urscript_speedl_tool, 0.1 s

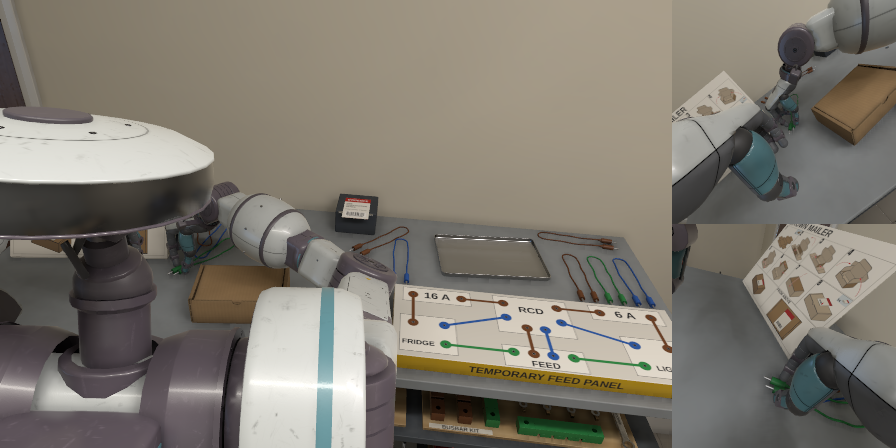R -385 828 1122, -13 99 -11, -72 -1 70, 7, tips 22 38 153, 24 77 155, 9 54 83. L -454 704 938, 0 100 0, -26 0 -97, 56, tips 22 -20 153, 30 -96 155, 6 -96 154. Base. Camera 1711, 1 53 85, 100 -3 0

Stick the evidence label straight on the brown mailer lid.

speedl(in_tool([0.000, 0.000, 0.000, 0.00, 0.00, 0.00]), a=5) # right
rq_move(255) # right
set_thumb([0.000, 0.000, 0.000]) # right
set_index([0.000, 0.000, 0.000]) # right
set_middle([0.000, 0.000, 0.000]) # right
speedl(in_tool([0.000, 0.000, 0.000, 0.00, 0.00, 0.00]), a=5) # left
rq_move(137) # left
set_thumb([0.000, 0.000, 0.000]) # left
set_index([0.000, 0.000, 0.000]) # left
set_middle([0.000, 0.000, 0.000]) # left
set_base([0.000, 0.000, 0.00])
